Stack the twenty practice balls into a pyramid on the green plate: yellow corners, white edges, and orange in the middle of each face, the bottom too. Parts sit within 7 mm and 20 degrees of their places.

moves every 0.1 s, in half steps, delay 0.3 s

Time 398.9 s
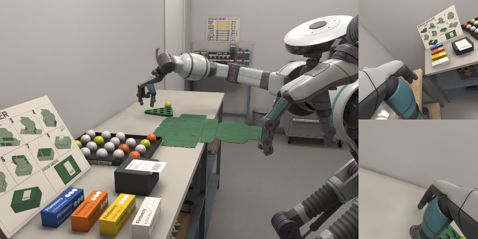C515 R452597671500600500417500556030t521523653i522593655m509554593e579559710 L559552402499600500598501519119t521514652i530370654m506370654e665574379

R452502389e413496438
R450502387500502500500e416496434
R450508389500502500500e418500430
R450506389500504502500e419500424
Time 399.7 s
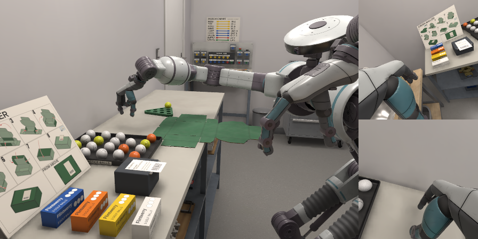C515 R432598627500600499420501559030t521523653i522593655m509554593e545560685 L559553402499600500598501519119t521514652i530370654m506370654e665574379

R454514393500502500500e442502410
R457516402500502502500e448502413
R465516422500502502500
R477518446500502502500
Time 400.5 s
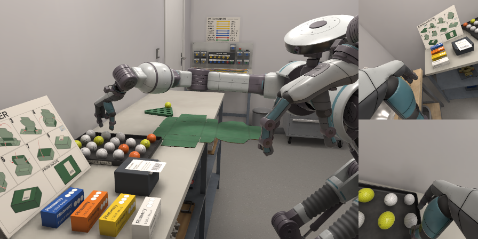C515 R416603590501600500421501562030t521523653i522593655m509554593e522560653 L559553401499600500598501519119t521514652i530370654m506370654e665574379

hold
R500526502
R502550504t500502500i500499500
R502554504t500505500i500495500
R500530502t500509500i501492500
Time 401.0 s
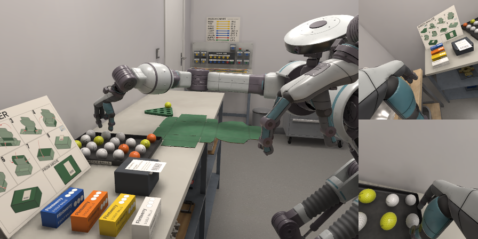C515 R415603589500600500421500562030t521523653i522593655m509554593e521561651 L559552402499600500598501519119t521514652i530370654m506370654e665574379

R500512500t500510500i501490500
Rt500501500i500499500
Rt501503499i501496499m500500498
R498500500t501507498i501491498m500499496
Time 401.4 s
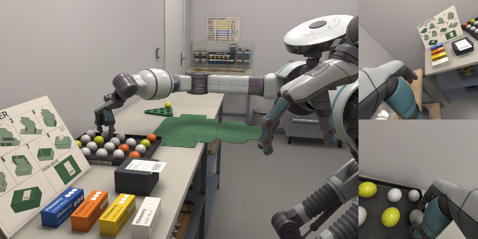C515 R415612590500600500421500562024t521528653i522589655m509554593e522565652 L559552402499600500598501519119t521514652i530370654m506370654e665575379

R498488500t501509498e498488498
R502472504t501510498i501490498m500500496e500482502
R512452523m500500496e510474523
R524444546i501490498m500500496
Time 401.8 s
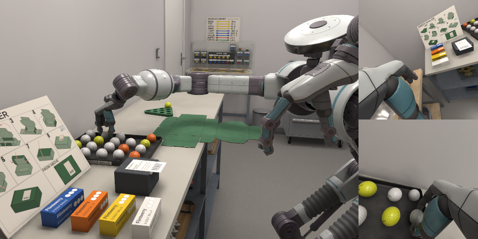C515 R416612590500600500421500562021t521530653i523587654m509554591e522565652 L559552402499600500598501519119t521514652i530370654m506370654e665574379

R535446574500498500500m500500496
R544458591
R549472601500498498500m500500496
R549480601500498498500e560492586
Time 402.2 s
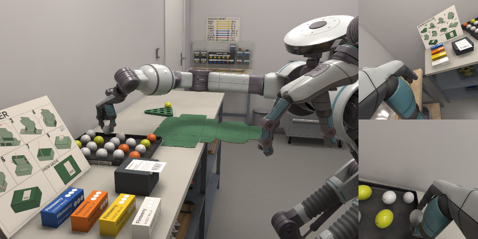C515 R418604594500600500421500562020t522530653i522587654m509554586e523561656 L559553401499600500598501519119t521514652i530370654m506370654e665575379

R549486601500496498500m500501497e568492587
R549486603e571494583
R550490605500498498500e571498577
R551494603500498498500m500501498e573502573
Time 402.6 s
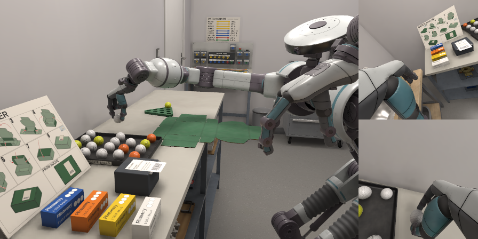C515 R427598613500600500420500561020t522530653i522587654m509554581e534560673 L559552402499600500598501519119t521514652i530370654m506370654e665575379

R549494603500496500500e580500572
R551498603e582502568
R550498605500498500500e584500564
R551500603500498498500
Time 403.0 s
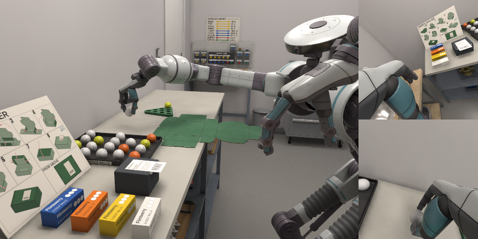C515 R437595634500600500419500559021t522530653i522587654m509555579e549559689 L559552402499600500598501519119t521514652i530370654m506370654e665575379

R549500603
R549500603498498498500
R551502603
R551502603500496500500
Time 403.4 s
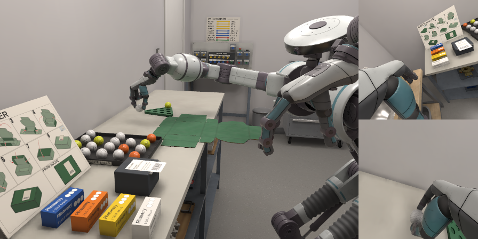C515 R447595655499600501418499557021t522530653i522587654m509556578e565559702 L560553402499600500598501519119t521514652i530370654m506370654e665575379

R551504603
R550506605500498500500
R551506603498498500500
R549504603500498500500
